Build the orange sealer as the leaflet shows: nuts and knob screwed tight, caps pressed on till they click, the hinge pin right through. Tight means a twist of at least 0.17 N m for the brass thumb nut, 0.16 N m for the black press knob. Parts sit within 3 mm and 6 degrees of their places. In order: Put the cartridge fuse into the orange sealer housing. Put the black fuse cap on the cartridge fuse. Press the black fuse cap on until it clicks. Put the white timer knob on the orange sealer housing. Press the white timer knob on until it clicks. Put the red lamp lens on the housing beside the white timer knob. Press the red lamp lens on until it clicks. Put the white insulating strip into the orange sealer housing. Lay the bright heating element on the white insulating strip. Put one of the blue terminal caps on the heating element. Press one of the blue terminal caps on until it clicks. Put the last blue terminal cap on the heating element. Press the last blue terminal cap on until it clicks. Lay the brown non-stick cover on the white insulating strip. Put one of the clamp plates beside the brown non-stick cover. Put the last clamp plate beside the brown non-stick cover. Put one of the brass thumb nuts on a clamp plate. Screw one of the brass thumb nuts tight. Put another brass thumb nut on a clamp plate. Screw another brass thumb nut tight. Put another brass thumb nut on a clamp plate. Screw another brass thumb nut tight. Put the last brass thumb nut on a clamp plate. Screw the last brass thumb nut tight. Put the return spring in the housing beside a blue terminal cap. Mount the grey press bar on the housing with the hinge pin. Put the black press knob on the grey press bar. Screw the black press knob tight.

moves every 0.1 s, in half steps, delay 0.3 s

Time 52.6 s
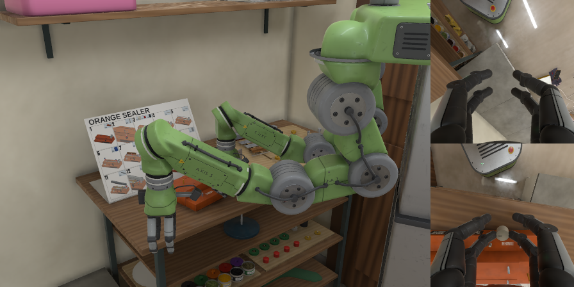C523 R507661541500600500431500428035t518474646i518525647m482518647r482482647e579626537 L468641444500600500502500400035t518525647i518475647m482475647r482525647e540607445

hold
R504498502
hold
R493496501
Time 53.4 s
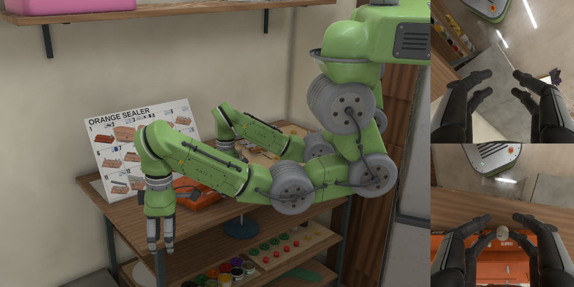C523 R506661541501600500431500427035t518474646i518525647m482518647r482482647e578626537 L468642443500600500502500400035t518525647i518475647m482475647r482525647e540607445

R466500502
R492498499
hold
R504498502500500503500
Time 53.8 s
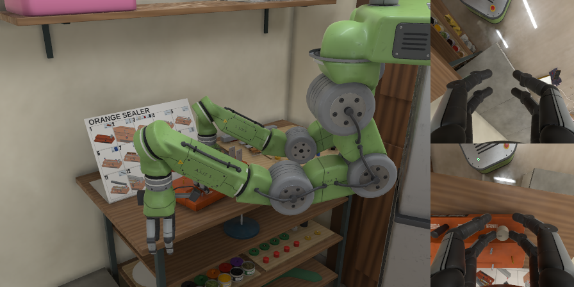C523 R491657541501600500431501427035t518474646i518525647m482518647r482482647e563621538 L468642443500600500502500400035t518525647i518475647m482475647r482525647e540607445

hold
hold
hold
hold
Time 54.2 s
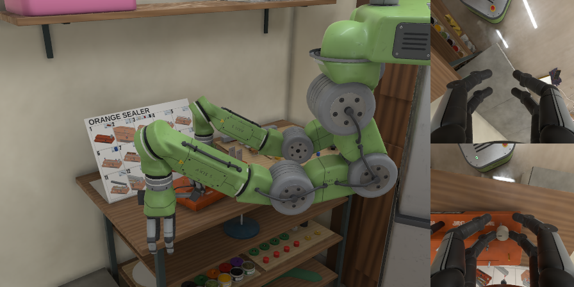C523 R490657541500600500431500427035t518474646i518525647m482518647r482482647e562621538 L468641443500600500502500400035t518525647i518475647m482475647r482525647e540607445

hold
hold
hold
R504500502
R507502502500498500500
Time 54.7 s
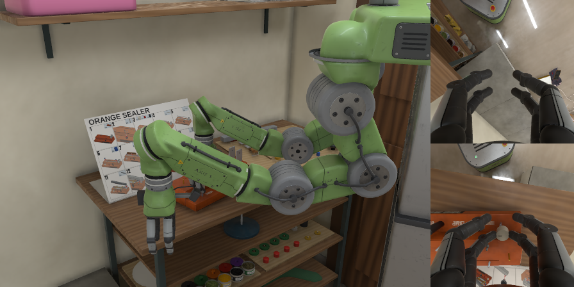C523 R490657541500600500431500428035t518474646i518525647m482518647r482482647e562621538 L468642443500600500502500400035t518525647i518475647m482475647r482525647e540607445

R508506504500496500500
R508508504
R505510503e504502502
R503510500e501500502
R503512500e501500502
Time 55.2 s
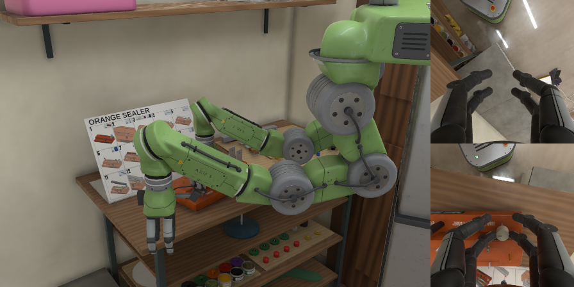C523 R490657542500600500432500427035t518474646i518525647m482518647r482482647e563622538 L468642443500600500502500400035t518525647i518475647m482475647r482525647e540607445

R503512500e501502502
R501510502e501502502
R501506502e501502502
R501504502
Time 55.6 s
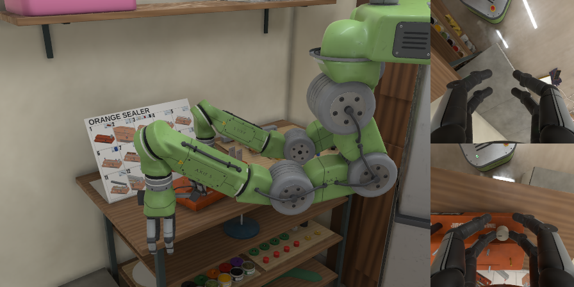C523 R491660542500600500432500426035t518474646i518525647m482518647r482482647e564622538 L468642443500600500502500400035t518525647i518475647m482475647r482525647e540607445

R501504502
hold
R503502500
R503504500
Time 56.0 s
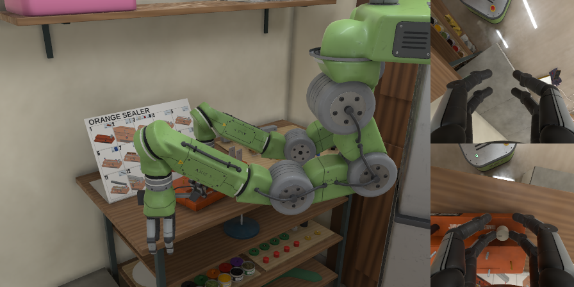C523 R491662542500600500432500426035t518474646i518525647m482518647r482482647e564622538 L468642443500600500502500400035t518525647i518475647m482475647r482525647e540607445

R503506500
R503506500
R503506500
R503504500
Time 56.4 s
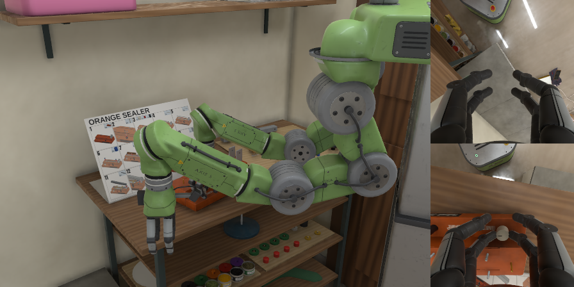C523 R491663542500600500432500426035t518474646i518525647m482518647r482482647e564623538 L468642443500600500502500400035t518525647i518475647m482475647r482525647e540607445

R501502502
hold
hold
R503498500
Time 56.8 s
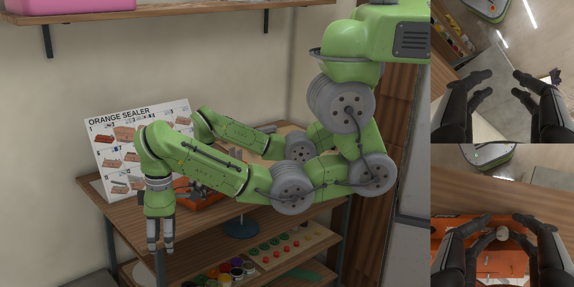C523 R491664542500600500432500426035t518474646i518525647m482518647r482482647e564624538 L468642443500600500502500400035t518525647i518475647m482475647r482525647e540607445

Rm500507500r500493500
Rm500512500r500488500
Rr500488500
Rm500510500r500490500
Rm500501500r500499500
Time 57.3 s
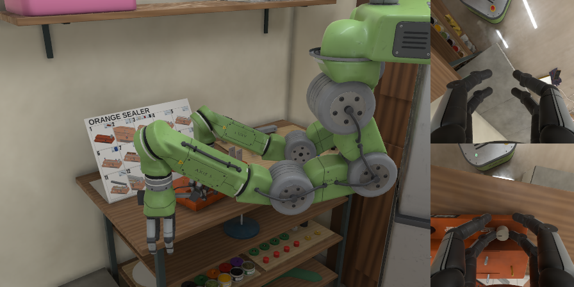C523 R491664542500600500432500426035t518474646i518525647m482519647r482482647e564624538 L468642443500600500502500400035t518525647i518475647m482475647r482525647e540607445

Rm500498500r500503500
Rm500496500
Rr500503499
hold
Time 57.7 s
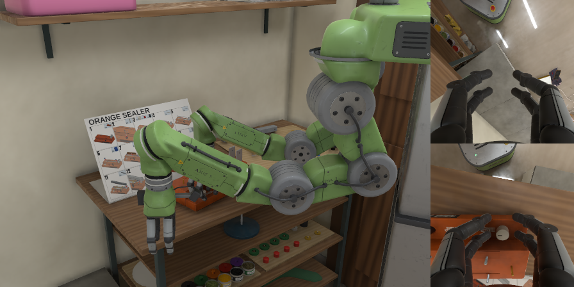C523 R491664542500600500432500426035t518474646i518525647m482530647r482470647e564624538 L468642443500600500502500400035t518525647i518475647m482475647r482525647e540607445

hold
R503486500
R503476500
R502480499r500499500
hold
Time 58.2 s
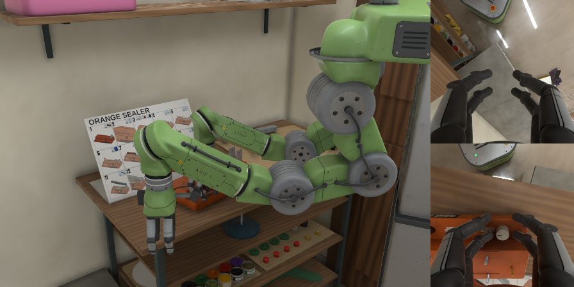C523 R491664542500600500432500426035t518474646i518525647m482526647r482474646e564624538 L468642443500600500502500400035t518525647i518475647m482475647r482525647e540607445

hold
hold
R501496502t500505500i500494500m500494500r500505500
R501494502
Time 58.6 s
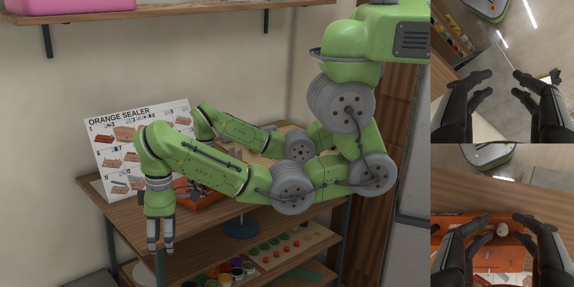C523 R491661542500600500432500426035t518474646i518525647m482526647r482474646e564622538 L468642443500600500502500400035t518525647i518475647m482475647r482525647e540607445

R503494500i500494499
Rt500505500i500494499m500494499r500505500
Ri500494500m500494500r500505500
Rt500505500m500494500
Rt500505500i500496500m500495500r500505500
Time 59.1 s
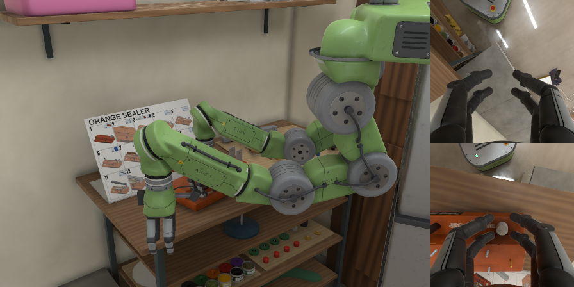C523 R490661542500600500432500426025t518479646i518520647m482521647r482478646e564622538 L468642443500600500502500400035t518525647i518475647m482475647r482525647e540607445

Ri500495500m500494500r500505500
Rt500505500i500495500m500494500
Rt500505500i500495500m500495500r500505500
Ri500495500m500494500r500505500
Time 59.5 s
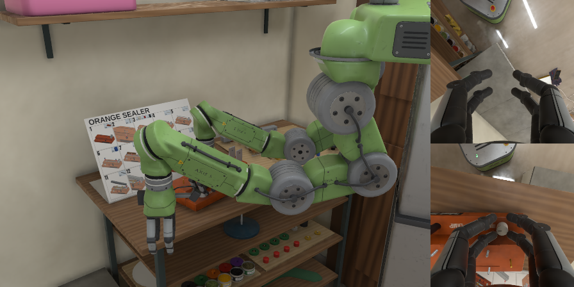C523 R490661542500600500432500426014t518485646i518515647m482515647r482483646e564622538 L468642443500600500502500400035t518525647i518475647m482475647r482525647e540607445

Rt500505500i500495500m500494500r500505500
R501504502t500505500i500495500r500505500
R501508502r500505500
R503512500t500503500r500505500
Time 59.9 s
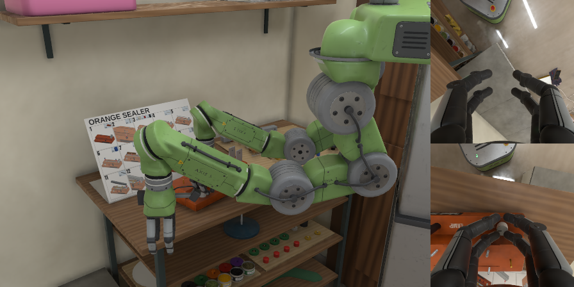C523 R490660542500600500432500426003t518490646i518509647m482509647r482488647e564622538 L468642443500600500502500400035t518525647i518475647m482475647r482525647e540607445

R503518500t500504498i500492497m500493497r500506497
R504526499t500504498
R504532502t500504498
R504530502
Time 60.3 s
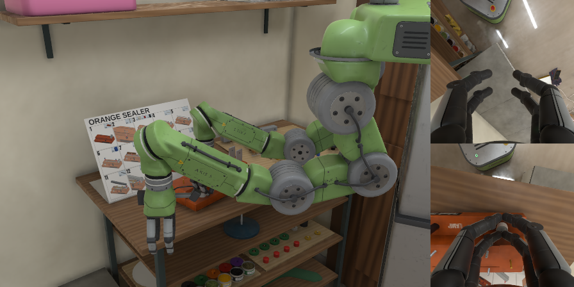C523 R490661542500600500432500426000t518494647i518507648m482505647r482492647e564622538 L468642443500600500502500400035t518525647i518475647m482475647r482525647e540607445

R505526503m500495499
R505510503
R505496503
R505494503m500496499
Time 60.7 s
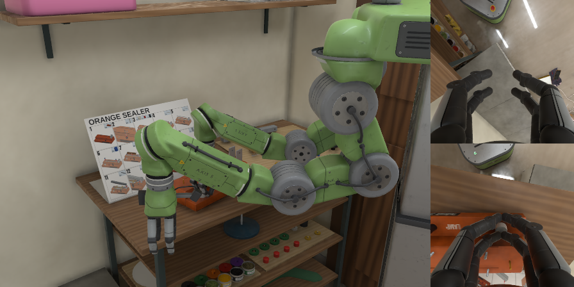C523 R490662542498600501432499426000t518494647i518506647m482503645r482491645e564623538 L468641443500600500502500400035t518525647i518475647m482475647r482525647e540607445

R506494501i500494497
hold
Rt500503498
Rr500505498
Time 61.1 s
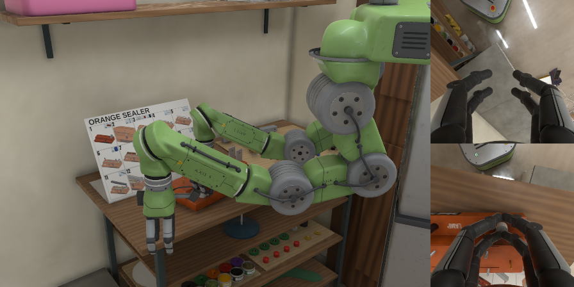C523 R490662542500600500432500426000t518494647i518506647m482504646r482492646e564623538 L467642444500600500502500400035t518525647i518475647m482475647r482525647e540607445

R501500502
R501486502t500502499i500497498m500498498r500503499
R502458503t500495500i500505500m500506500r500496500
R509440508t500487500i500513500m500514500r500489500
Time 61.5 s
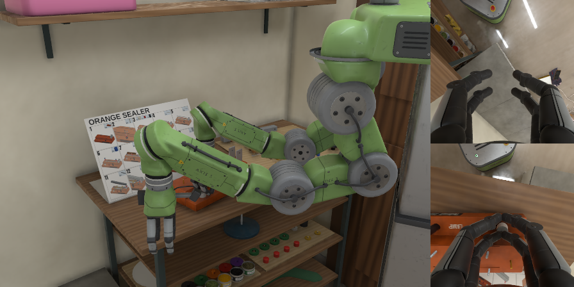C523 R491661542500600500432500426000t518493647i518506647m482504646r482492646e564622538 L468641443500600500503500400035t518525647i518475647m482475647r482525647e540607445

R518438519t500486500i500516500m500516500r500487500
R534448537500502500500i500512500
R553460560
R567472582502504499500t500499500
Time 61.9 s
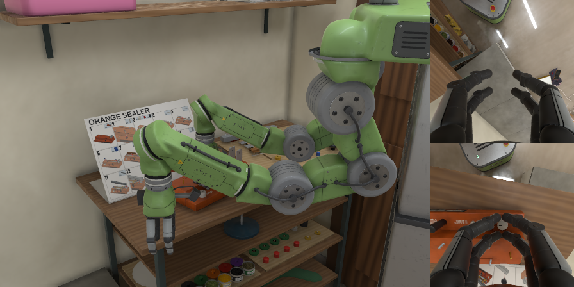C523 R491654543500600500432500426005t518488646i518509647m482509646r482489646e563618539 L468642443500600500502500400035t518525647i518475647m482475647r482525647e540607445

R574478597500506497500
R573482608t500501500i500499500m500499500r500501500
R566486616502504499500
R559488619502504499500
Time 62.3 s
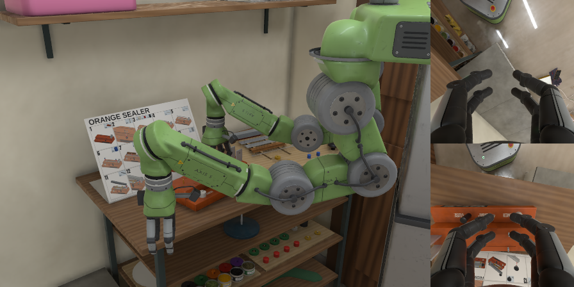C523 R500645554499600500431499427027t518478646i518521647m482521646r482479646e572611542 L468642443500600500502500400035t518525647i518475647m482475647r482525647e540607445

R557492620502506499500
R563496618
R572500614502504499500
R583502608502506499500
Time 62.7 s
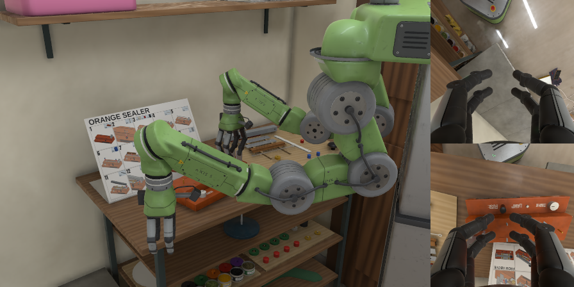C523 R514642577499600500429499430025t518479646i518520647m482520646r482480646e579607547 L468642443500600500502500400035t518525647i518475647m482475647r482525647e540607445

R588504601502506499500
R593508595502504499500
R599512590502504499500
R606516582502506499500
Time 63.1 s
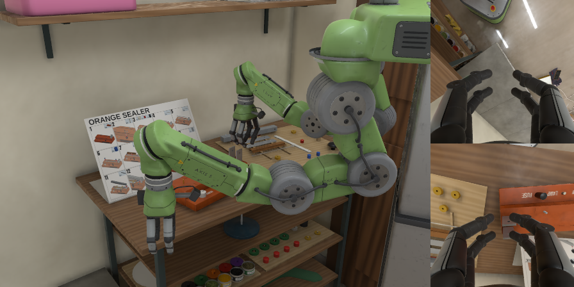C523 R528642600500600499426499432025t518479646i518520647m482520646r482480646e583606553 L468642444500600500502500400035t518525647i518475647m482475647r482525647e540607445

R609518577
R608522578503504498500
R602526583502506499500
R595528588502506499500
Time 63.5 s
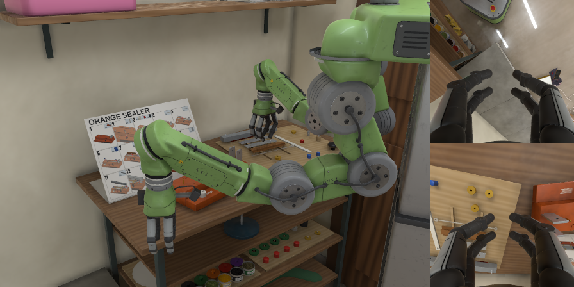C523 R548644619500600499424499435025t518479646i518520647m482520646r482480646e588606559 L468642444500600500502500400035t518525647i518475647m482475647r482525647e540607445

R590532594502504499500
R586534598503504500500
R584536599504504499500
R584540597504504499500
